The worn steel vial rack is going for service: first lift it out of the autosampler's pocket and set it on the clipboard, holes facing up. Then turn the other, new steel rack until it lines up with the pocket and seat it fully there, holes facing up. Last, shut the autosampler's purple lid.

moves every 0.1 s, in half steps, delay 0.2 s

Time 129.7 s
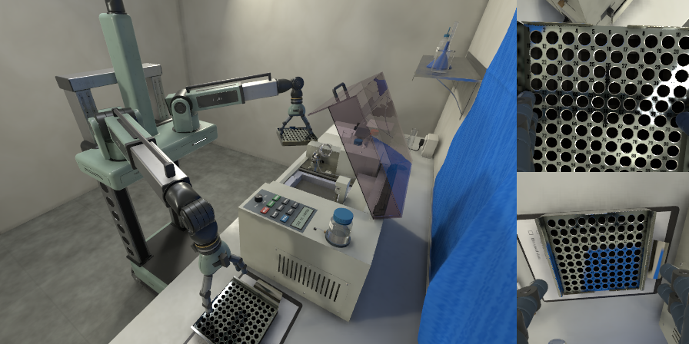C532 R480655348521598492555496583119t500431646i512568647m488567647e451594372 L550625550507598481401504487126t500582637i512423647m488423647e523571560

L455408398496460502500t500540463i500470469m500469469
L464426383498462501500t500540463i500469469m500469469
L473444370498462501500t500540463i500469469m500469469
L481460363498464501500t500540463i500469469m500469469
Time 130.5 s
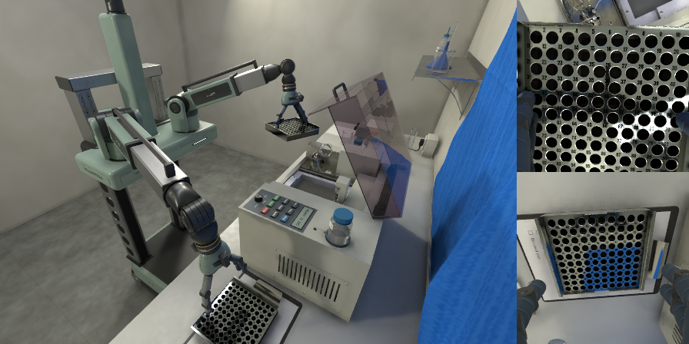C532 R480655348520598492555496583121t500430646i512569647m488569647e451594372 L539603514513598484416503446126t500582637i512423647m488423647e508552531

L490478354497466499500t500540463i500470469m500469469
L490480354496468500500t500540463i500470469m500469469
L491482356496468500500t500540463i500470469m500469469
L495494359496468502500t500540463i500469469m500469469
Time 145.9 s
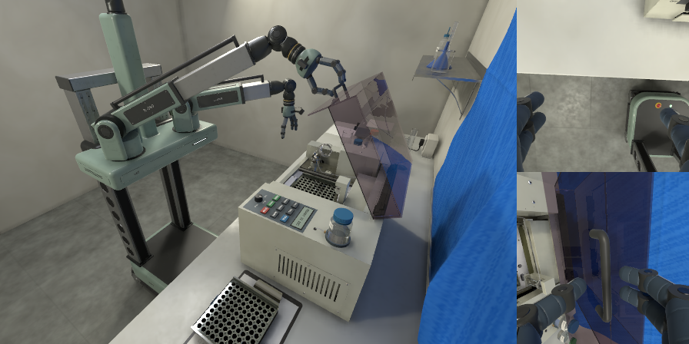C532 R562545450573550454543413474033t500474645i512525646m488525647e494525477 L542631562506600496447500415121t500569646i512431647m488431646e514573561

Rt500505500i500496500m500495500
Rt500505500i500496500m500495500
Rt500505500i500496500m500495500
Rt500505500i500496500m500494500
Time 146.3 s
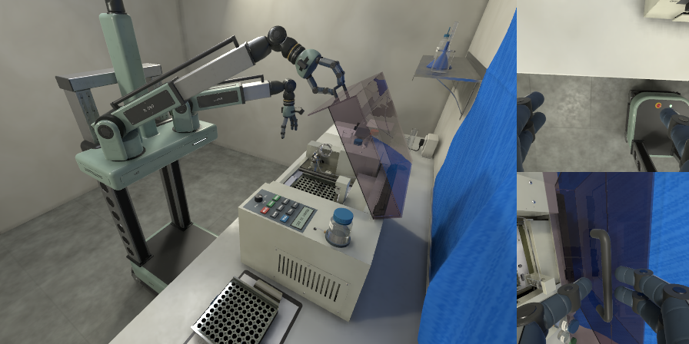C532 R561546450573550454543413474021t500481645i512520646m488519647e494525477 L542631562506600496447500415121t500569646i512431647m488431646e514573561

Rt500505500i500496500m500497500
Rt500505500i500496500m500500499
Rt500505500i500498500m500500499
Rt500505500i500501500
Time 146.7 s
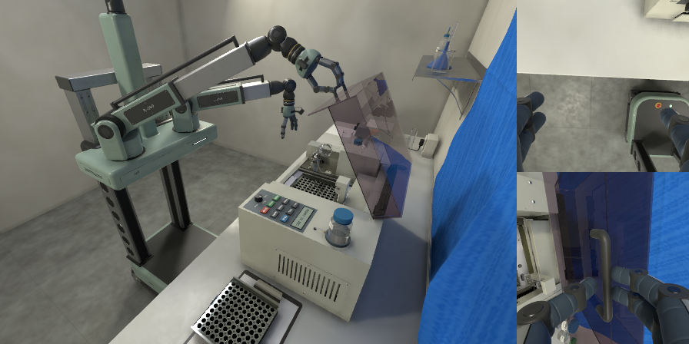C532 R561545450573550454543413474012t500487645i512516647m488515647e494525477 L542631562506600496447500415121t500569646i512431647m488431646e514573561

Rt500505500
Rt500501500i500499500
Rt500502499i500495499m500496499
Rt500505497i500492498m500493498
Rt500508496i500491497m500492497
hold
R496500500t500508496i500492497m500492497
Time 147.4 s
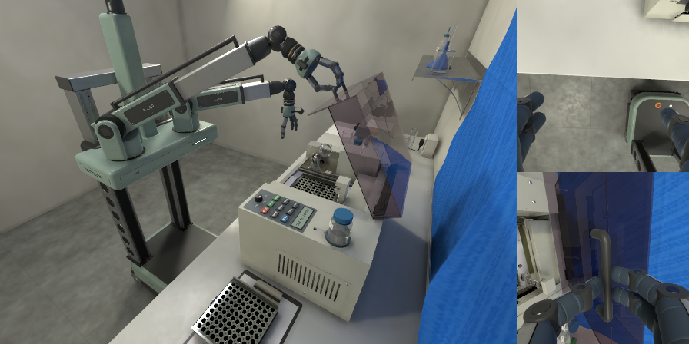C532 R561546450573550454543413474006t500492645i512516647m488516647e494525477 L542631562506600496447500415121t500569646i512431647m488431646e514573561

R493504503m500493498
R489508505499500498500
R481516510t500506497i500491497m500492497
R470526517498500496500t500505498m500491497
R454542526498500496500t500504498i500490496
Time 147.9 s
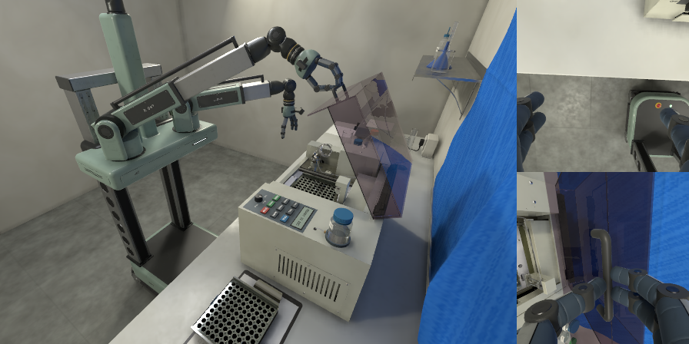C532 R561546450574549454542413474003t500495644i512516647m488515647e493526477 L542631562506600496447500415121t500569646i512431647m488431646e514573561

R439562535498500494500
R427580542495500493500
R424594545495500493500
R425602543495500493500i500490497
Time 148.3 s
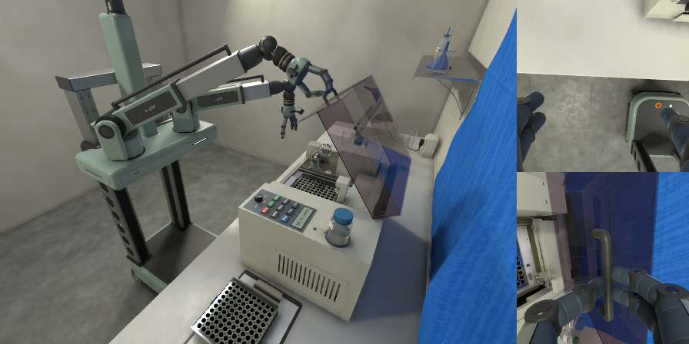C532 R554553454575547453540412475003t500495644i512515647m488515647e487532481 L542631562506600496447500415121t500569646i512431647m488431646e514573561

R428608541497500493500
R433614537496500491500i500491497
R439618535496500491500
R445622530495500493500
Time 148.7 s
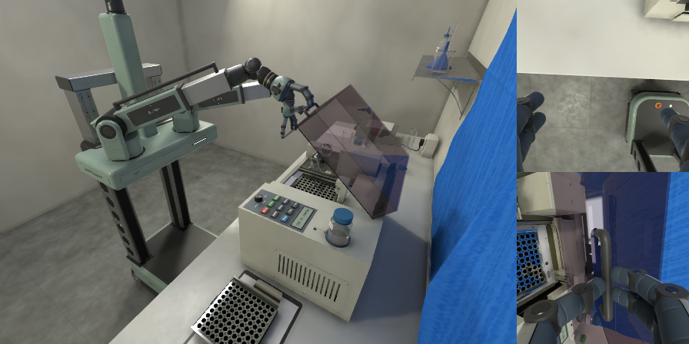C532 R542568462577542452535409478003t500494644i512514646m488514646e473548487 L542631562506600496447500415121t500569646i512431647m488431646e514573561

R453624527495500493500
R457626522495500493500
R465630519497500493500
R469632515497500493500
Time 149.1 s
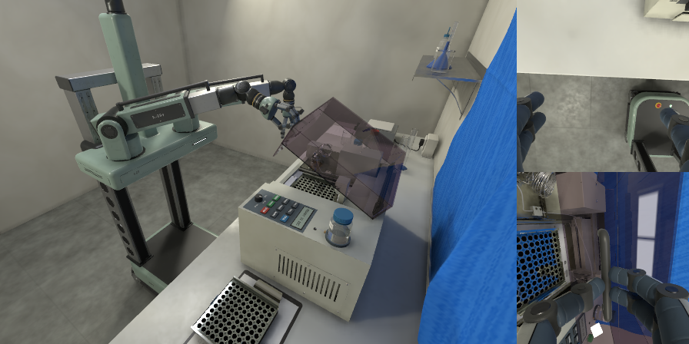C532 R533586467579536451531407481003t500493644i512514646m488513646e462567492 L542631562506600496447500415121t500569646i512431647m488431646e514573561

R476634510497500493500
R483626507495500493500t500508497i500494499m500495499
R490612502495500493500
R496592500
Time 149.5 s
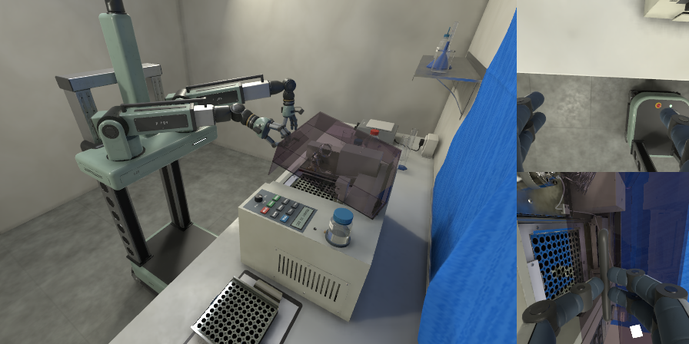C532 R528604470581532450527405483003t500492645i512512645m488512645e455585495 L542631562506600496447500415121t500569646i512431647m488431646e514573561

R498572496498500496500
R502554495t500507497i500498499m500498499
R502540495t500505498i500499500m500499500
R504528494
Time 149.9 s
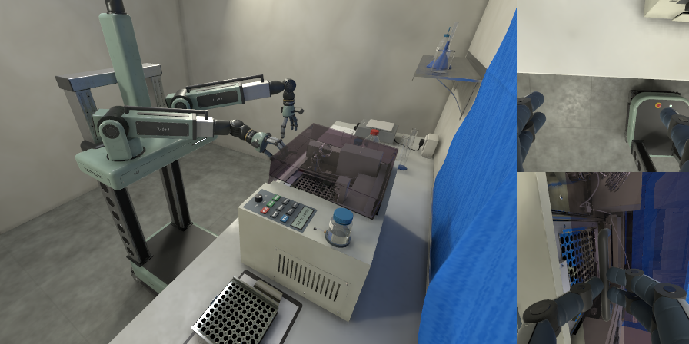C532 R527621471582527449523404486003t500492645i512512646m488512645e453600496 L542631562506600496447500415121t500569646i512431647m488431646e514573561

R504522494499500498500
R504518494
R504514494
R504512494
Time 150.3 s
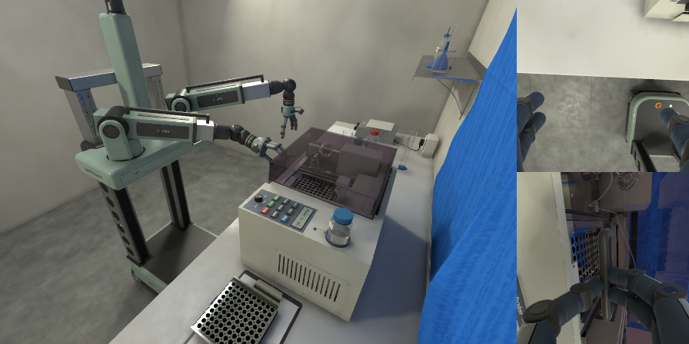C532 R527625471582527449523404486004t500491645i512512646m488512645e453604496 L542631562506600496447500415121t500569646i512431647m488431646e514573561

R504510494
R504510494
R504510494
R504510494
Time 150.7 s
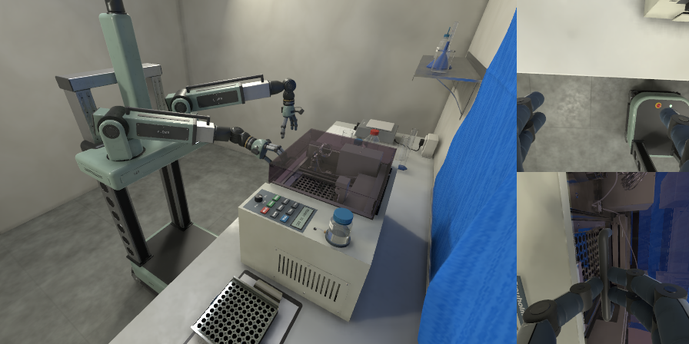C532 R527627471582526449522403487004t500491645i512513646m488512646e453606496 L542631562506600496447500415121t500569646i512431647m488431646e514573561

R504508494
R504506494
hold
hold
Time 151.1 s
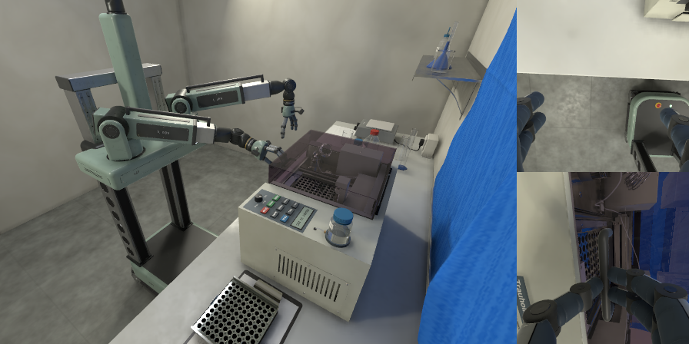C532 R527629471582526449522403487004t500492645i512513646m488512646e453607496 L542631562506600496447500415121t500569646i512431647m488431646e514573561

R504502494t500504498i500499500m500499500
R504500494t500501499
R504498494t500499500i500501500m500501500
R504496494t500496500i500503500m500503500
Rt500495500i500505500m500505500
R499494498t500479500i500517500m500518500
R488490507504500505500t500480500i500513501m500514501
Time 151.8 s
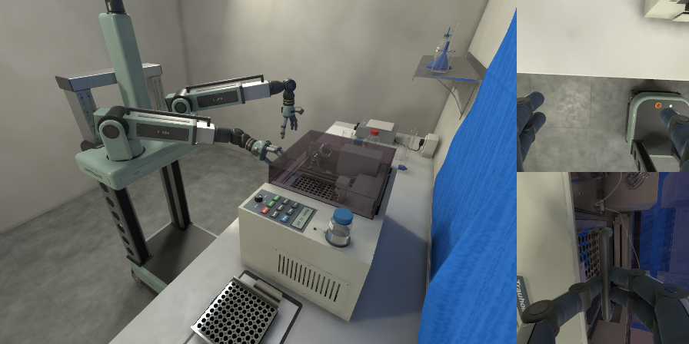C532 R527629471582526449522403487007t500490645i512514646m488514646e453607496 L542631562506600496447500415121t500569646i512431647m488431646e514573561

R476484515507500510500t500487500i500508501m500508501
R464472522508500514500i500502500
R456460525509500516500
R454444526508500514500
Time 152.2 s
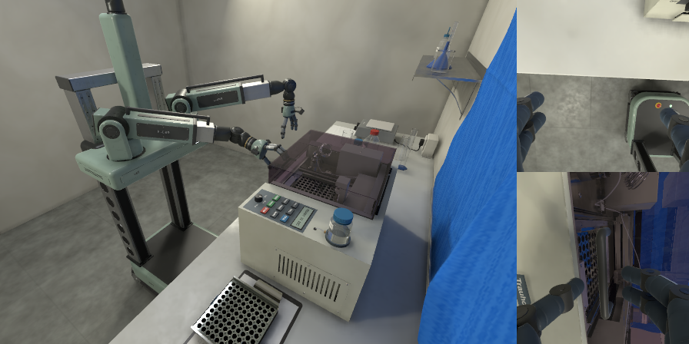C532 R526628472581528450524404485040t500471646i512528647m488528647e452605497 L542631562506600496447500415121t500569646i512431647m488431646e514573561

R456432525507500512500t500501500
R458422524507500510500
R460418523507500510500
R462416523506500508500
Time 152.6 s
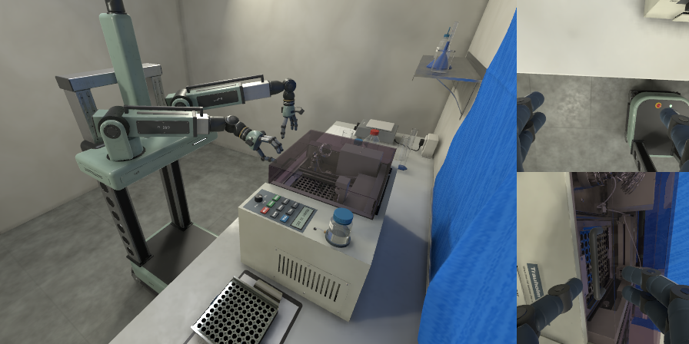C532 R519620476579537451532407481040t500470646i512528647m488528647e447595499 L542631562506600496447500415121t500569646i512431647m488431646e514573561

R464418522506500508500
R468430518505500507500
R475446513
R483466507502500504500
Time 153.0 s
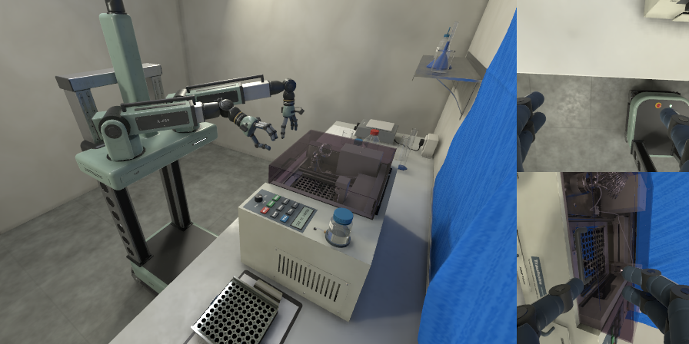C532 R513607480577543452536410478040t500471646i512528647m488528647e442582501 L542631562506600496447500415121t500569646i512431647m488431646e514573561

hold
hold
hold
hold
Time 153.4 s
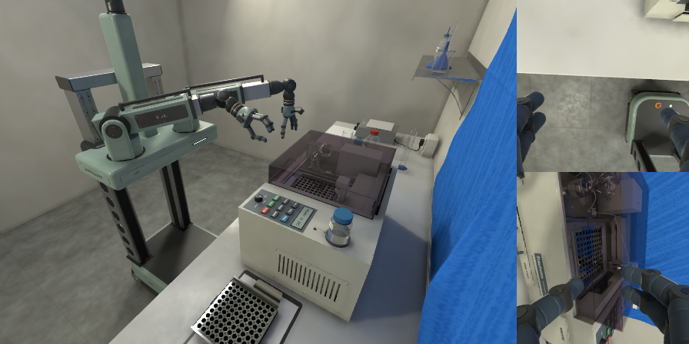C532 R509601482576545453539411476040t500471646i512528647m488528647e440576502 L542631562506600496447500415121t500569646i512431647m488431646e514573561

hold
hold
hold
hold
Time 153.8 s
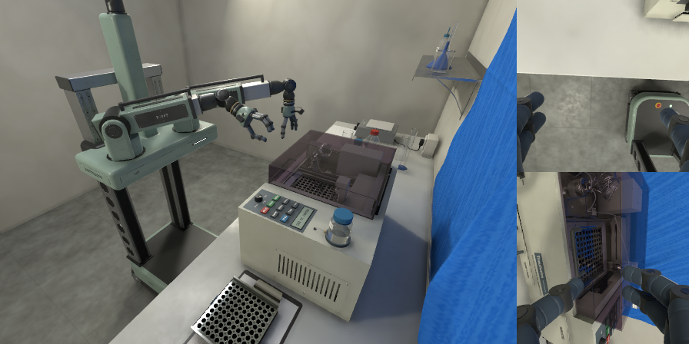C532 R509600482576546453539411476040t500471646i512528647m488528647e440576502 L542631562506600496447500415121t500569646i512431647m488431646e514573561

hold
hold
hold
hold
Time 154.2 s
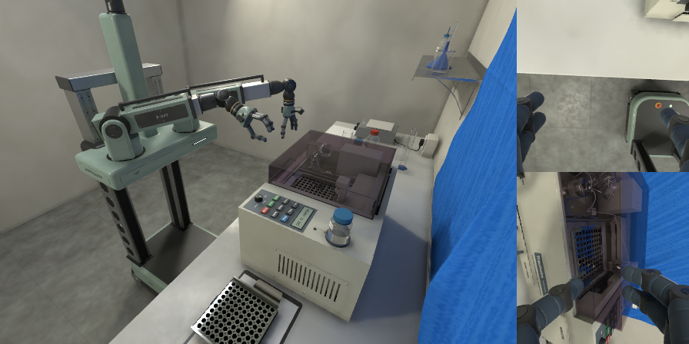C532 R509600482576546453539411476040t500471646i512528647m488528647e440576502 L542631562506600496447500415121t500569646i512431647m488431646e514573561

done
